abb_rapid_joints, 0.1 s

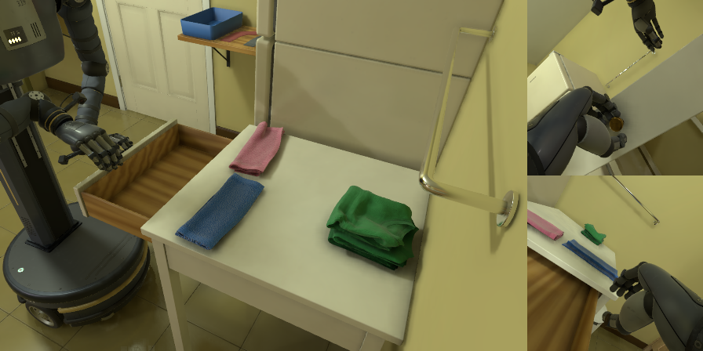R joints 47 45 -93 135 -22 -94 94, 448 -132 877, 50 -3 -87, 86 -7 50, 35, tips 14 22 124, 21 72 126, 4 72 125, -13 72 122, -27 74 109. L joints -16 22 -64 83 -123 -77 130, 298 65 716, 92 -9 -38, -38 4 -92, 30, tips 15 -26 124, 21 -70 125, 4 -72 125, -12 -68 122, -28 -70 110. Torso joints 685. Base. Camera 1050 -684 1422, -27 74 -61, 93 36 4
T_ROB_R: MoveAbsJ [47.0,44.8,-92.6,134.6,-21.8,-94.3,93.6], vmax, fine, tool0;
T_ROB_R: g_MoveTo 34.8;
T_ROB_R: Set_thumb [14.4,21.9,124.4];
T_ROB_R: Set_index [21.0,71.8,125.6];
T_ROB_R: Set_middle [4.1,71.7,125.4];
T_ROB_R: Set_ring [-12.5,72.3,121.5];
T_ROB_R: Set_little [-27.0,73.8,109.5];
T_ROB_L: MoveAbsJ [-15.6,22.2,-64.0,83.0,-123.0,-77.3,130.0], vmax, fine, tool0;
T_ROB_L: g_MoveTo 29.5;
T_ROB_L: Set_thumb [14.5,-26.4,124.1];
T_ROB_L: Set_index [20.9,-70.2,124.9];
T_ROB_L: Set_middle [4.5,-71.7,124.6];
T_ROB_L: Set_ring [-12.4,-68.2,121.9];
T_ROB_L: Set_little [-27.6,-69.9,109.5];
Set_torso [684.6];
Set_base [0.0,0.0,0.0];

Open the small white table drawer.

T_ROB_R: g_MoveTo 34.7;
T_ROB_R: Set_thumb [14.7,22.3,124.5];
T_ROB_R: Set_index [20.9,71.1,125.6];
T_ROB_R: Set_middle [4.1,71.8,125.4];
T_ROB_R: Set_ring [-12.5,71.9,121.5];
T_ROB_R: Set_little [-27.1,73.2,109.5];
T_ROB_L: MoveAbsJ [-15.9,22.3,-64.1,83.1,-122.9,-77.2,129.9], vmax, fine, tool0;
T_ROB_L: g_MoveTo 33.6;
T_ROB_L: Set_thumb [15.0,-24.1,123.9];
T_ROB_L: Set_index [20.9,-71.3,124.4];
T_ROB_L: Set_middle [5.4,-73.9,124.0];
T_ROB_L: Set_ring [-12.4,-70.0,121.9];
T_ROB_L: Set_little [-27.6,-71.8,109.5];
Set_base [0.2,0.0,0.0];
